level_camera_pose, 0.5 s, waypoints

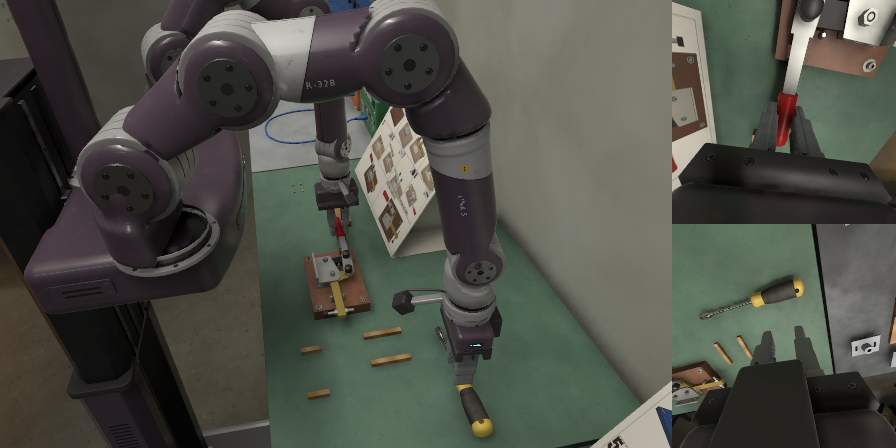R 154 624 468, 1 100 0, 5 0 -100, 29. L -32 713 949, 0 100 -2, -99 0 -17, 20. Base. Camera 758, -3 59 80, 100 6 0
R538656367501600500505500400029 L492678487500600498401500483020 B500500500

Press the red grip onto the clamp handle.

L492678484500600498401500483011
